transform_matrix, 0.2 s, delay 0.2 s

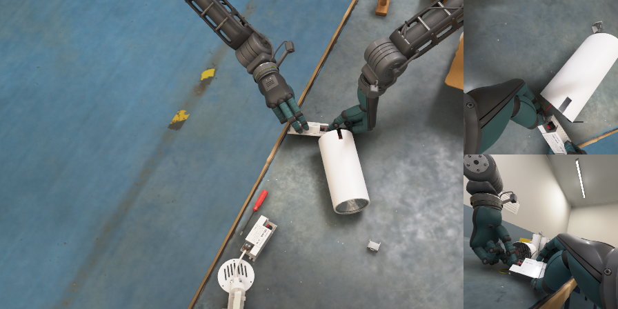R 471 211 32, 35 70 -63, 66 29 69, 34, tips 15 22 124, 23 71 126, 6 71 125, -10 43 56. L 452 290 28, 41 -71 -57, 0 -63 78, 0, tips 15 -40 125, 17 -51 125, 7 -44 69, -10 -41 61. Base. Camera 1242 498 1352, -42 -27 -87, -42 90 -8
right matrix: -0.667 0.657 0.351 0.471 0.655 0.293 0.696 0.211 0.355 0.694 -0.626 0.032; gripper: 0.034; thumb: 0.015 0.022 0.124; index: 0.023 0.071 0.126; middle: 0.006 0.071 0.125; ring: -0.010 0.043 0.056
left matrix: 0.912 0.001 0.409 0.452 0.319 -0.628 -0.710 0.290 0.257 0.778 -0.573 0.028; gripper: 0.000; thumb: 0.015 -0.040 0.125; index: 0.017 -0.051 0.125; middle: 0.007 -0.044 0.069; ring: -0.010 -0.041 0.061
base: 0.000 0.000 0.000

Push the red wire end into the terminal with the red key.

right matrix: -0.668 0.657 0.351 0.471 0.655 0.294 0.696 0.212 0.354 0.695 -0.626 0.033; gripper: 0.019; thumb: 0.018 0.050 0.116; index: 0.022 0.057 0.122; middle: 0.005 0.058 0.121
left matrix: 0.912 0.001 0.409 0.456 0.319 -0.628 -0.710 0.277 0.257 0.778 -0.574 0.030; thumb: 0.015 -0.046 0.123; index: 0.017 -0.047 0.124; middle: 0.007 -0.044 0.068
